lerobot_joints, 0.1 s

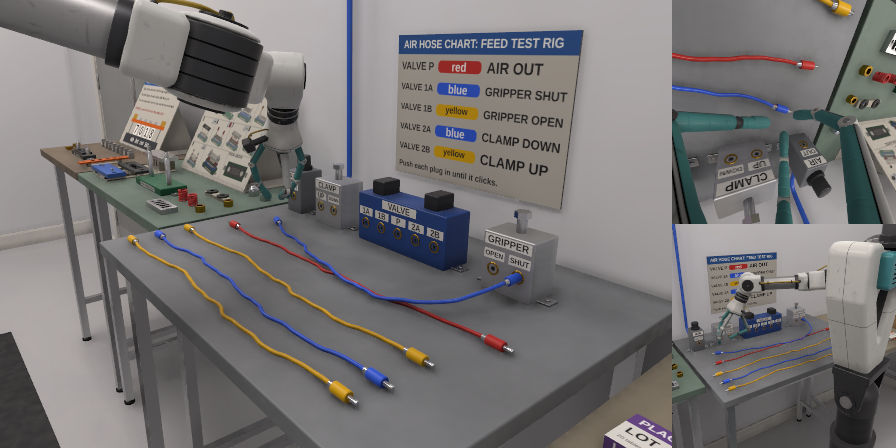R joints 66 38 -76 86 75 -62 -8, 715 -137 917, 26 35 -90, 55 72 43, 35, tips 0 -27 168, 19 11 199, -19 11 199. Torso joints 448. Base. Camera -113 -937 1227, 75 58 -31, 61 -79 -1
{"j1.pos": 66.1, "j2.pos": 38.4, "j3.pos": -75.6, "j4.pos": 85.5, "j5.pos": 74.9, "j6.pos": -61.9, "j7.pos": -8.4, "grip.pos": 20, "thumb_x.pos": 0.0, "thumb_y.pos": -26.7, "thumb_z.pos": 167.6, "index_x.pos": 19.3, "index_y.pos": 11.4, "index_z.pos": 199.1, "middle_x.pos": -19.4, "middle_y.pos": 11.2, "middle_z.pos": 199.2, "t1.pos": 448.1, "forward.pos": 0.0, "left.pos": 0.0, "turn_left.pos": 0.0}

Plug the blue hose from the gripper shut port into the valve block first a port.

{"j1.pos": 64.7, "j2.pos": 37.2, "j3.pos": -75.9, "j4.pos": 82.2, "j5.pos": 75.9, "j6.pos": -60.3, "j7.pos": -13.3, "grip.pos": 20, "thumb_x.pos": 0.0, "thumb_y.pos": -27.0, "thumb_z.pos": 167.4, "index_x.pos": 19.1, "index_y.pos": 11.4, "index_z.pos": 199.1, "middle_x.pos": -19.2, "middle_y.pos": 11.1, "middle_z.pos": 199.2, "t1.pos": 448.1, "forward.pos": 0.1, "left.pos": 0.0, "turn_left.pos": 0.0}
